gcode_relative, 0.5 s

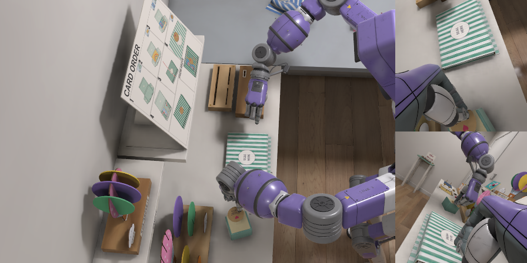R 521 -109 94, 7 45 -89, 15 88 45, 0, tips 21 44 80, 17 48 124, 6 44 74, -10 40 66. L 560 202 69, -16 42 -89, -32 83 45, 0, tips 15 -42 124, 17 -53 125, 6 -45 63, -10 -43 56. Base. Camera 475 878 1596, 14 -52 -84, -99 -11 -9

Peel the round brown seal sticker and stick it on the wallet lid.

T2 G91 G1 X-0.4 Y2.4 Z17.0 A-0.1 B-0.1 C0.0 S0.0
